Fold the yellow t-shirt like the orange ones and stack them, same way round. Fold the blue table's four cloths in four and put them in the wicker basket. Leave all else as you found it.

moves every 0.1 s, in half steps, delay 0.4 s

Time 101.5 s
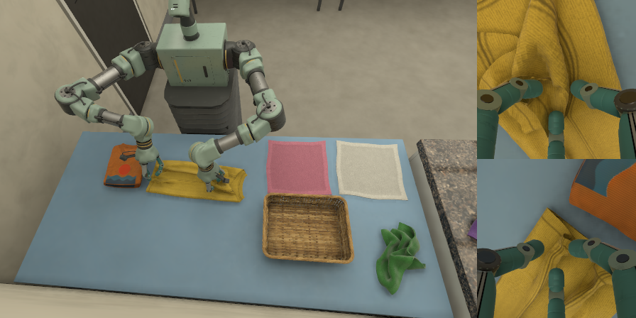C560 R384742373490591459507542590030t500477646i520512647m480511647e327670422 L451749366500600500491500400035t500525647i522488646m478487647e513675394

L509490546500504500500
L507484531500510500500
L508478521500518500500
L511472513500520500500
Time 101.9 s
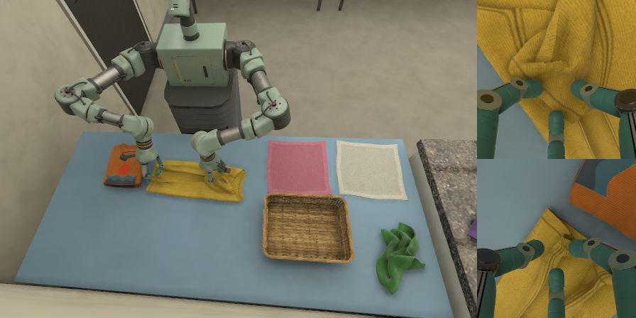C560 R384742373490591459507542591030t500477646i520512647m480511647e327670422 L452748376500600500491500400035t500525647i522488646m478487647e518674395

L512468508500522500500
L514466503500518500500
L511468502500516500500
L509476501
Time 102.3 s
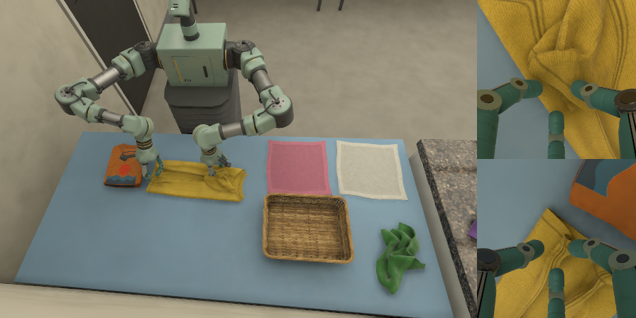C560 R384742373490591459507542591030t500477646i520512647m480511647e327670421 L454746381500600500485500401035t500525647i522488646m478487647e521673396

hold
L503494503502502499500
hold
hold
